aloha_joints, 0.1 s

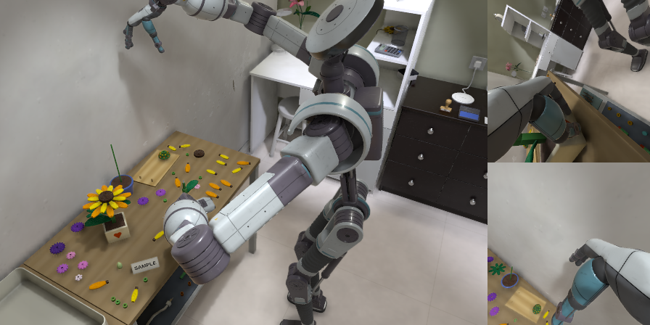R joints 111 35 -71 87 -112 90 -132, 804 -132 633, 0 0 -100, 100 0 0, 119, tips 21 -14 152, 30 130 154, 6 130 155. L joints 75 59 -103 111 104 -26 -101, 504 144 37, 43 -23 -87, 47 88 1, 13, tips 31 -34 153, 23 -80 154, 9 -54 87. Torso joints 545. Base. Camera -27 1146 1271, 24 -73 -64, -95 -31 0
[1.309, 1.031, -1.802, 1.931, 1.817, -0.453, -1.762, 0.11, 0.031, -0.034, 0.153, 0.023, -0.080, 0.154, 0.009, -0.054, 0.087, 1.942, 0.619, -1.247, 1.525, -1.963, 1.572, -2.302, 1.00, 0.021, -0.014, 0.152, 0.030, 0.130, 0.154, 0.006, 0.130, 0.155, 0.545, 0.000, 0.000, 0.000]

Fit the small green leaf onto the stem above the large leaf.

[1.309, 1.030, -1.808, 1.926, 1.849, -0.449, -1.803, 0.09, 0.022, -0.037, 0.153, 0.023, -0.080, 0.154, 0.009, -0.054, 0.086, 1.937, 0.620, -1.249, 1.522, -1.963, 1.569, -2.304, 1.00, 0.021, -0.014, 0.152, 0.030, 0.130, 0.154, 0.006, 0.130, 0.155, 0.546, 0.000, 0.000, 0.000]
